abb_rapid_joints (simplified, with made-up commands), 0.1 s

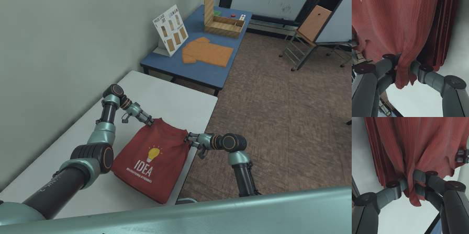R joints -17 2 120 40 -76 -57, 419 -101 76, 41 61 -68, 36 58 73, 4, tips 0 -11 145, 12 11 146, -12 10 146. L joints 39 0 52 39 -107 -118, 544 93 75, -29 -60 -74, 46 59 -66, 1, tips 0 7 142, 12 -11 146, -12 -11 146. Torso joints 718. Base. Head -6 54. Camera 126 -7 710, 58 -6 -81, -10 -100 0
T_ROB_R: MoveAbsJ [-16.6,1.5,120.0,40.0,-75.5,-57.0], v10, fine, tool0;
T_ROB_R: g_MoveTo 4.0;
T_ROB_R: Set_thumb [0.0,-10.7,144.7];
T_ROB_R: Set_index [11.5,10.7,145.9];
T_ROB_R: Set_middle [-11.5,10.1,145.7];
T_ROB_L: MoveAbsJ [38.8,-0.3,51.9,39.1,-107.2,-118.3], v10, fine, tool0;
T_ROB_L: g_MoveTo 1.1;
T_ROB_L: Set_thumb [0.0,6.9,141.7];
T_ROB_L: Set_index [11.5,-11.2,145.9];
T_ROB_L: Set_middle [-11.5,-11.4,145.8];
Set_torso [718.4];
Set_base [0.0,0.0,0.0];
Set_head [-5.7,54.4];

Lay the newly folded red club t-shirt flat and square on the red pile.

T_ROB_R: MoveAbsJ [-17.0,2.1,120.1,40.5,-75.1,-57.0], v30, fine, tool0;
T_ROB_R: g_MoveTo 0.0;
T_ROB_R: Set_thumb [0.0,-10.7,143.7];
T_ROB_R: Set_index [11.5,11.7,145.9];
T_ROB_R: Set_middle [-11.5,11.1,145.6];
T_ROB_L: MoveAbsJ [39.0,0.1,51.5,39.4,-107.3,-118.6], v30, fine, tool0;
T_ROB_L: g_MoveTo 0.0;
T_ROB_L: Set_thumb [0.0,6.9,142.7];
T_ROB_L: Set_index [11.5,-8.2,143.9];
T_ROB_L: Set_middle [-11.5,-8.4,143.8];
Set_base [0.0,-0.1,0.0];
